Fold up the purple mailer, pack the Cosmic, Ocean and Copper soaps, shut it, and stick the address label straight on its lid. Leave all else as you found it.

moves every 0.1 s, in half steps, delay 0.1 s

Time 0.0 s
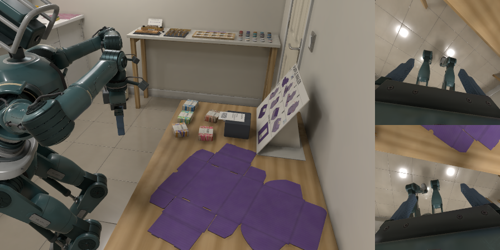C530 R448624460500600499521499402110e426582390 L431630531499600501520501402110e410587602

hold
B502501497
B507503488
B515505476
B523508464
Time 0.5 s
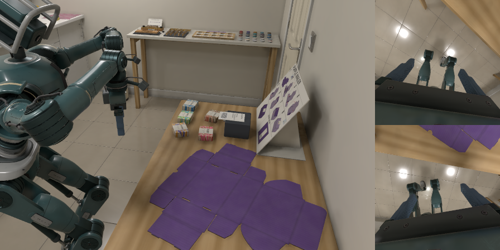C530 R449624458500600499518499402110e424582389 L435630530500600501517501401110e416587602

B531510453
B537512443
B542514434
B547515428
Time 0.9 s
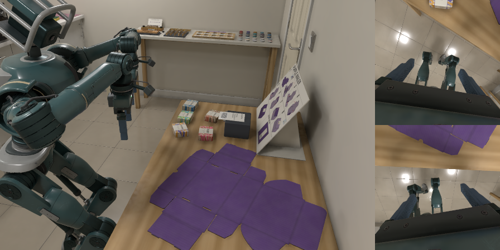C530 R456624450500600499502499400110e420582386 L453630524500600501501501400110e445587597

B550515423
B552515420
B552516419
B552516420
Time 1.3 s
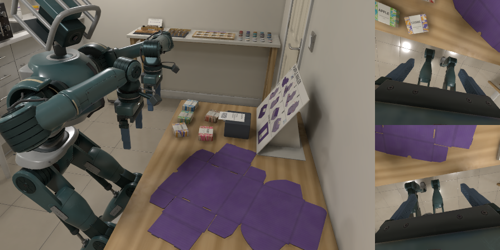C530 R462624437500600499479499402110e413582383 L476630509500600501479501402110e485587583

B550515423
B547514427
B542513433
B536512442
